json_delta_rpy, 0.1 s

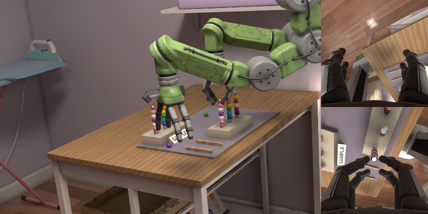R 426 74 154, 1 0 -100, -97 -25 -1, 20, tips 18 -18 147, 18 18 146, -18 18 146, -18 -18 147. L 408 435 157, 0 0 -100, 84 -54 0, 126, tips 18 74 147, 18 -74 147, -18 -74 147, -18 74 147. Base. Camera -432 1773 676, 53 -80 -27, -85 -52 -11

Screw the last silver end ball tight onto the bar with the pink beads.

{"right": {"position": {"x": -2.9, "y": -2.5, "z": -0.1}, "rotation": {"roll": 0.0, "pitch": 0.0, "yaw": 12.3}}}
